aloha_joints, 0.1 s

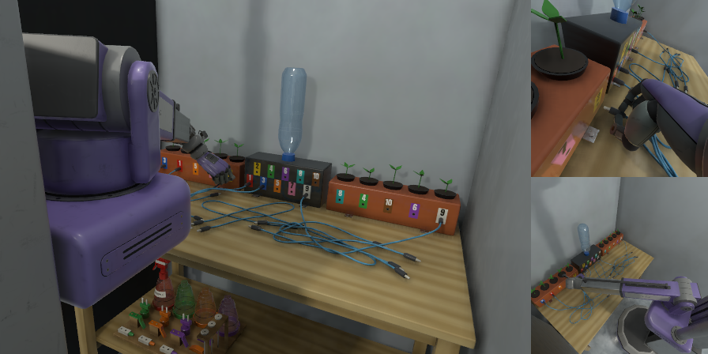R joints -24 75 240 -41 -80 134, 764 179 35, 36 1 -93, -5 -100 -3, 0, tips 18 38 105, 19 57 103, 7 32 70, -8 29 66, -16 31 56. Torso joints 705. Base. Camera -306 -406 444, 89 35 -30, 38 -92 5
[-0.427, 1.311, 0.240, -0.717, -1.389, 2.342, 0.00, 0.018, 0.038, 0.105, 0.019, 0.057, 0.103, 0.007, 0.032, 0.070, -0.008, 0.029, 0.066, -0.016, 0.031, 0.056, 0.705, 0.000, 0.000, 0.000]

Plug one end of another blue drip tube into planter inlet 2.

[-0.420, 1.317, 0.250, -0.714, -1.391, 2.329, 0.00, 0.022, 0.064, 0.082, 0.024, 0.035, 0.084, 0.007, 0.032, 0.071, -0.008, 0.030, 0.064, -0.016, 0.031, 0.058, 0.705, 0.000, 0.000, 0.001]
